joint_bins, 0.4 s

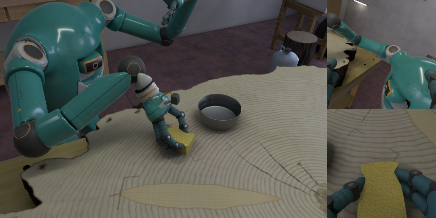R joints 75 67 -28 111 -126 93 -35, 609 -282 1012, 63 -7 -77, -12 -99 0, 41, tips 0 -30 145, 12 28 146, -12 30 146. L joints 67 42 11 108 -42 89 -98, 357 122 1211, -40 -91 -7, -87 36 34, 126, tips 0 75 145, 12 -74 147, -12 -74 147. Torso joints 420. Camera 769 -841 1583, -28 73 -63, 93 36 0

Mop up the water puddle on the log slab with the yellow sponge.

128 128 128 128 128 128 128 54 128 128 128 128 128 128 128 128 128 128 128 128 128 128 128 128 255 128 128 128 128 128 128 128 128 128 128
